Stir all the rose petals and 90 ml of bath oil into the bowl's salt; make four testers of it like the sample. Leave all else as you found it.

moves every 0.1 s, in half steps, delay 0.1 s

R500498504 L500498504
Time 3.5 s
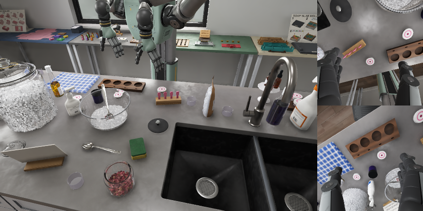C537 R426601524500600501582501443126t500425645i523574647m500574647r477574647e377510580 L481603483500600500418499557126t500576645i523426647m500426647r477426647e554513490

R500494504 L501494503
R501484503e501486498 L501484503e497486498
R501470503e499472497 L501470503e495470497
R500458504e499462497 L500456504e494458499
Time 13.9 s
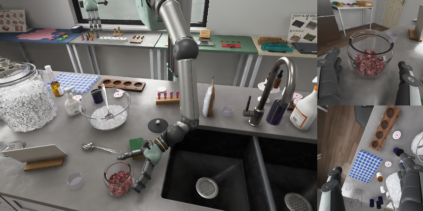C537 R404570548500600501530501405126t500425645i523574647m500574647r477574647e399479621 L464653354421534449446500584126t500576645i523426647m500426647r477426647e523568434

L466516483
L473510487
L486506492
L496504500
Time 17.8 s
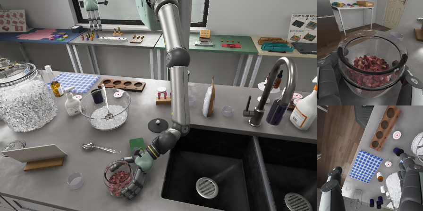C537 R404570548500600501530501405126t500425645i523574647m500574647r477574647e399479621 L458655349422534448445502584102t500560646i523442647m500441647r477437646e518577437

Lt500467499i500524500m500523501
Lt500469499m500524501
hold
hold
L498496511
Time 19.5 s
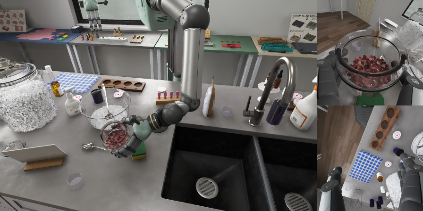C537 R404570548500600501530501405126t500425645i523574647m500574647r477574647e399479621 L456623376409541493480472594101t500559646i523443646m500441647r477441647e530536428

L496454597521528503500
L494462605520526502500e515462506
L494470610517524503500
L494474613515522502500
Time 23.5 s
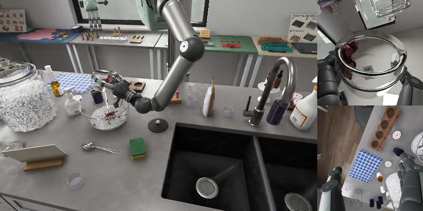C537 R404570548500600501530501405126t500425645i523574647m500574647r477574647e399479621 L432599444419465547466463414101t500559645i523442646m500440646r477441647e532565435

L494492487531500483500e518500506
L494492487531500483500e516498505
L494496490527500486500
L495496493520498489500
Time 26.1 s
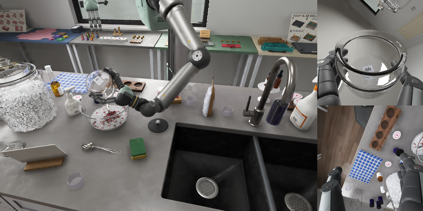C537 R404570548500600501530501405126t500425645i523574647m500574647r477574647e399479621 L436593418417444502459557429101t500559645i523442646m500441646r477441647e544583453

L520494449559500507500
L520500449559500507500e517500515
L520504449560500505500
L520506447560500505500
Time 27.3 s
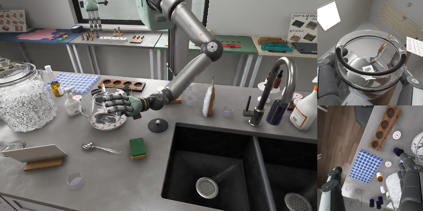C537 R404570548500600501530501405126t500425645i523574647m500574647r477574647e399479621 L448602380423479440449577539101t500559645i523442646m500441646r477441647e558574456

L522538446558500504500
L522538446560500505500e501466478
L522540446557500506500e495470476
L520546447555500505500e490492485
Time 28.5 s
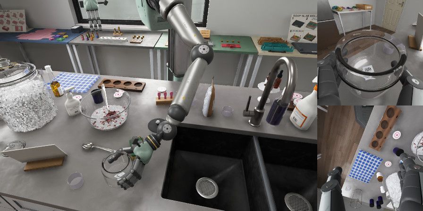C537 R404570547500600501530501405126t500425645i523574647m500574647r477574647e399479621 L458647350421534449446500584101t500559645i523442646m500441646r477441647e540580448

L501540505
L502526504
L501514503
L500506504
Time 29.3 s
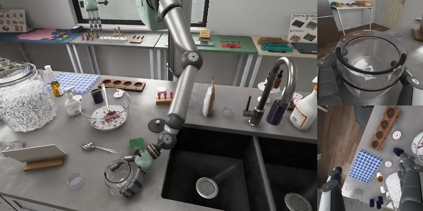C537 R404570548500600501530501405126t500425645i523574647m500574647r477574647e399479621 L458656350421534449446502584101t500559645i523442646m500441646r477441647e534584448

L502498504t500499500i500500501m500500501r500500501
Lt500501500i500499500m500499500r500499500
Lr500499500
Lt500500501i500499500m500499500r500499500
Lr500498500
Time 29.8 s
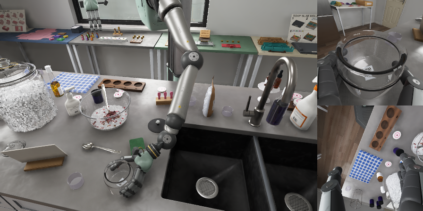C537 R404570548500600501530501405126t500425645i523574647m500574647r477574647e399479621 L458655350421534449446501584106t500562645i523441647m500439646r477440647e534584448

Lt500504500i500495500m500496500r500494500
L504498505t500508500i500492500m500493500r500490500
L508496507t500511499i500490500m500491500r500484499
L515492511t500508500m500491500r500489499
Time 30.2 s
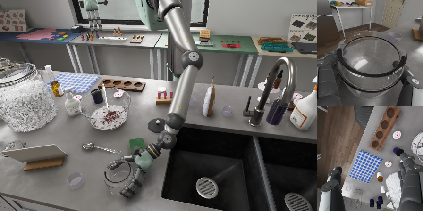C537 R404570548500600501530501405126t500425645i523574647m500574647r477574647e399479621 L458655350421534449446500584117t500568645i523434647m500433646r477433647e535584448

L527486518t500506500i500494500r500489497
L537476524r500497499
L547466530r500501500
L551458532499498502500r500504501
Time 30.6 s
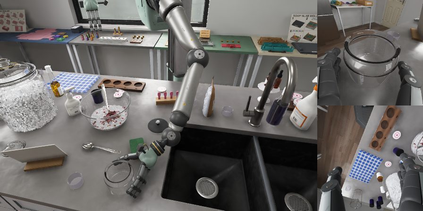C537 R404570548500600501530501405126t500425645i523574647m500574647r477574647e399479621 L464652354421535449446500584126t500575645i523426646m500425646r477422645e546579451

L553450533
L550446534e566470534
L539454525e550484534
L527468518e529498529
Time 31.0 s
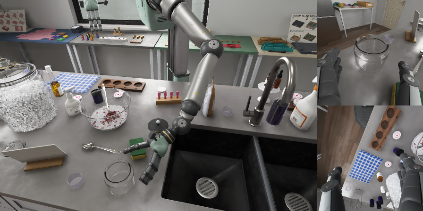C537 R404570548501600501530501405126t500425645i523574647m500574647r477574647e399479621 L474643361421534449445500584126t500576645i523426646m500425646r477426646e560573458

L511484509e511502513
L502494504e501502503
Le498502499
hold
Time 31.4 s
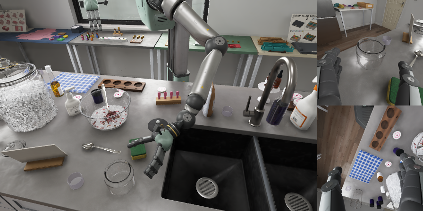C537 R404570548500600501530501405126t500425645i523574647m500574647r477574647e399479621 L476640362421534449445500584126t500576645i523426646m500425646r477426646e562573460

hold
Li500495498r500496498
Li500486493r500486493
Li500484492r500477487
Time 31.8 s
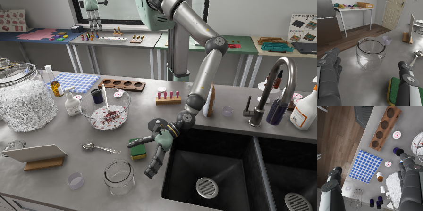C537 R404570548500600501530501405126t500425645i523574647m500574647r477574647e399479621 L477640362421534449446500584126t500576645i523424646m500425646r477424645e562573460

Li500481489r500481489
Li500486491r500487491
Li500488491r500492494
Li500493494r500494495
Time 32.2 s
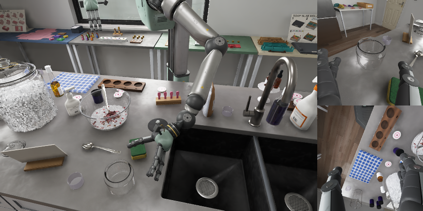C537 R404570548500600501530501405126t500425645i523574647m500574647r477574647e399479621 L477640362421534449446500584126t500575645i523403634m500425646r477402633e562573460

hold
Lt500498500m500503500
L501486503t500495500m500506500e501502505
L501468503t500492500m500509500e507502511
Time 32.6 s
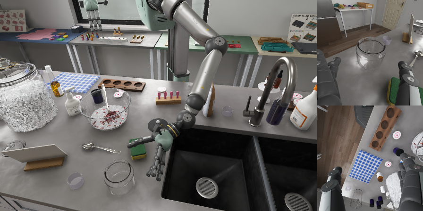C537 R404570548500600501530501405126t500425645i523574647m500574647r477574647e399479621 L477640362421534449446500584126t500575645i523399631m500426646r477398629e562573460

L503444502t500490500m500510500e515498518
L509426505t500490500m500510500e522496522
L526428511t500491500m500510500e526498531
L545440517498502499500t500493499m500505500e526504538
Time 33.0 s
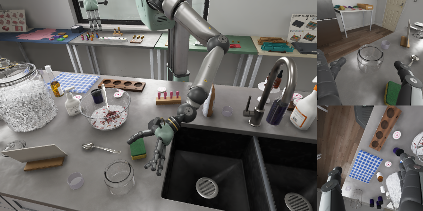C537 R404570548501600501530501405126t500425645i523574647m500574647r477574647e399479621 L478628362421534449445499584106t500563646i523400631m500440647r477398629e567573466

L568458523t500494499m500505500e524514551
L583474528t500494499m500505500e520522558
L591482530t500498501i500499499m500513501r500502502e515524557
L593482531t500504500i500498498m500501500r500499500e512518551
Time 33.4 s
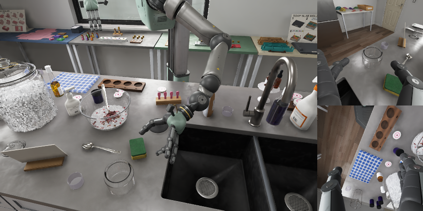C537 R404570548500600501530501405126t500425645i523574647m500574647r477574647e399479621 L493620367421534449446500584092t500556645i523400631m500447647r477398629e572577479

L592482533t500501500m500499500e511510544
L590484532t500497499e514502536
L585484529t500488500i500499499m500517499r500502502e512500528
L577484527t500498500i500497497m500499500r500499499e511494520
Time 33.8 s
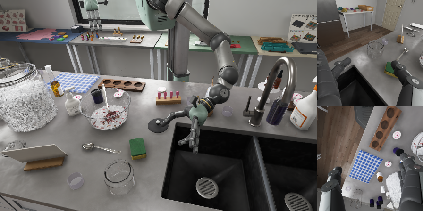C537 R404570548501600501530501405126t500425645i523574647m500574647r477574647e399479621 L513617374421534449445500584090t500556645i523400632m500449647r477398630e575578488

L558490520t500499500i500496496m500497500e506496513
L534494513i500496496e498504503
L517496507e497506498
hold
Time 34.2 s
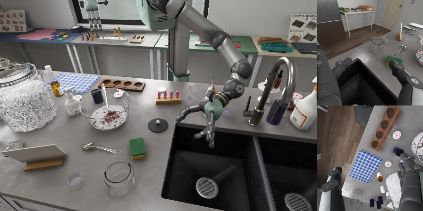C537 R404570548500600501530501405126t500425645i523574647m500574647r477574647e399479621 L524615377421534449446500584087t500553645i523401632m500449647r477398630e575578490

hold
hold
B501499500
B508495500
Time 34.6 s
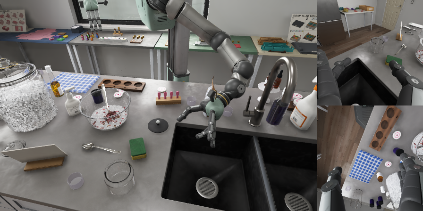C537 R404570548500600501530501405126t500425645i523574647m500574647r477574647e399479621 L524615377421534449446500584087t500553645i523401632m500449647r477398630e575578490

B521488501
L495496504501500498500 B533482502
B536480502
B531482502
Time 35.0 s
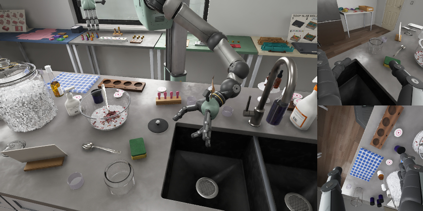C537 R394569550500600501531501405126t500425645i523574647m500574647r477574647e385479624 L515615380421534449445500584087t500553645i523401632m500449647r477398630e562578494

B517489501
hold
hold
hold
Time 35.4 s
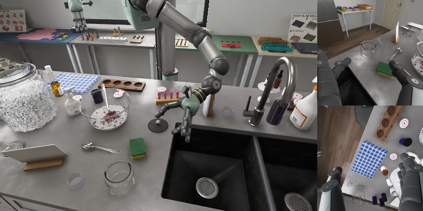C537 R384570552501600501531500405126t500425645i523574647m500574647r477574647e380479625 L505614382422535449445500584087t500553645i523401632m500449647r477399630e557578495

hold
hold
hold
hold
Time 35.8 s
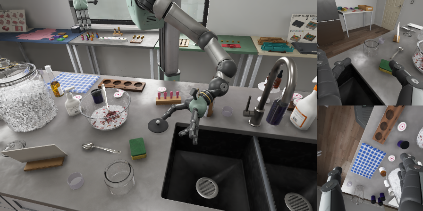C537 R387570551500600501531501405126t500425645i523574647m500574647r477574647e381479625 L508615381421534449445500584087t500553645i523401632m500449647r477399630e558578495

hold
hold
R509496501 L504498500
L489490498502500497500
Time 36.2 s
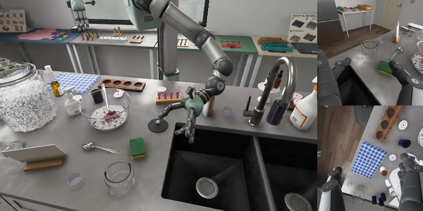C537 R386570551500600501531501405126t500425645i523574647m500574647r477574647e380479624 L507615382421535449445500584087t500553645i523401632m500449647r477399630e557578495

L470480496504498493500
L442466489507498488500e489508480
L421454481509498484500e480510458
L411456474513498482500e479498441
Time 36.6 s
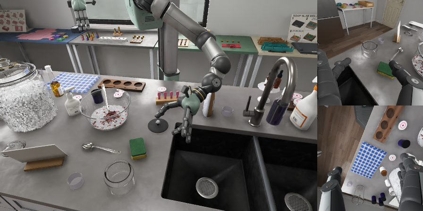C537 R386570551500600501531501405126t500425645i523574647m500574647r477574647e380479625 L498610379424542450444500583087t500553645i523401632m500449647r477399630e555579490

L408470472513496482500e479486432
L401484472513498482500e464494423
L396492472510498483500e449502417
L394492471510498483500
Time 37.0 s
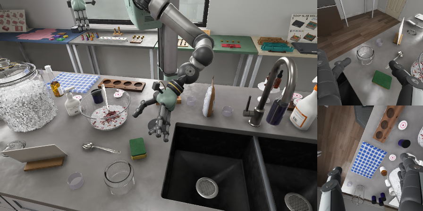C537 R386570551500600501531501405126t500425645i523574647m500574647r477574647e380479624 L477605373432556453443499582087t500553645i523401632m500449647r477399630e548578474

L393494472513496482500
L397496474512496484500
L400500474510498483500
L406512475510498483500
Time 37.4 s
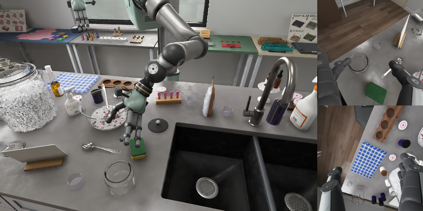C537 R386570551500600501531501405126t500425645i523574647m500574647r477574647e380479625 L453605366441569458441499581087t500553645i523401632m500449647r477399630e535570454

L415528478510498487500e437448429
L430552485509498489500e442458445
L443572490509498489500e436490463
L451586492508500491500e428522476
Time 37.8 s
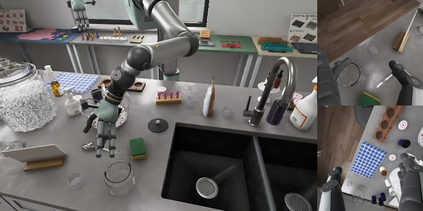C537 R386570551500600501531501405126t500425645i523574647m500574647r477574647e380479625 L435614361450578462439499579087t500553645i523401632m500449647r477399630e522563442

L451594492507500492500e428524481
L455594494505500491500e427518483
L460584497505500491500
L468562500503500495500
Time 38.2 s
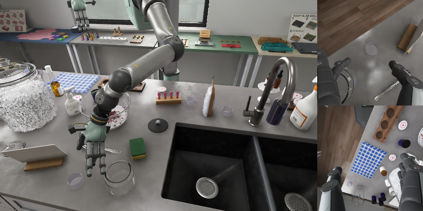C537 R386570551500600501531501405126t500425645i523574647m500574647r477574647e381479625 L426635358456583466439500579087t500553645i523401632m500449647r477399630e506567438

L478540501502500497500
L493516505
hold
hold
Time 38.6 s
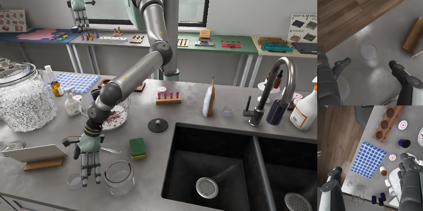C537 R385570551500600501531501405126t500425645i523574647m500574647r477574647e381479625 L422643357458585467438500579087t500553645i523401632m500449647r477399630e500570438

hold
L493512496t500497500i500496497m500501500r500499499
L486528487t500494500m500504500
L479540481
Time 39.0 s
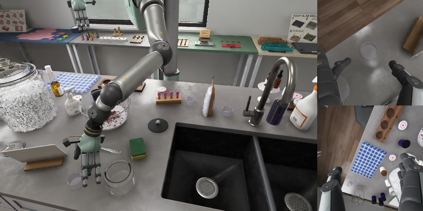C537 R386570551500600501531501405126t500425645i523574647m500574647r477574647e381479625 L421645356458585467438500579086t500552645i523400631m500449647r477399631e496571438

L474548480m500504500
L477542484m500504500
L484528491m500504500
L490518497t500498500m500505500
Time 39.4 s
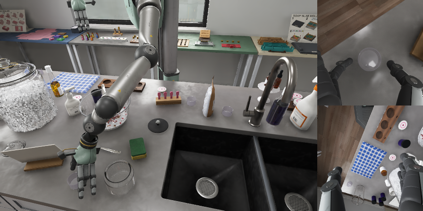C537 R385570551500600501531501405126t500425645i523574647m500574647r477574647e380479625 L417655351458585467438500578077t500548645i523398629m500454647r477399631e481572438

L495510501t500497500m500505500
L499502502500500500500t500497500m500505500
Lt500497500m500505500
Lt500497500m500505500
